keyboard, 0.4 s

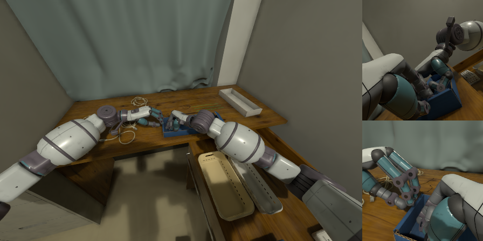R -78 490 521, -58 81 5, -25 -24 94, 0, tips 29 54 100, 26 60 154, 8 55 93. L -125 450 517, 64 74 21, -71 67 -22, 8, tips 21 -44 153, 30 -72 154, 6 -72 154. Base. Head -9 40. Camera 611, 0 64 77, 100 0 0

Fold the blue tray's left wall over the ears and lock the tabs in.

R> d6 r20 w2 index 0 -2 0 L> a6 r13 s2
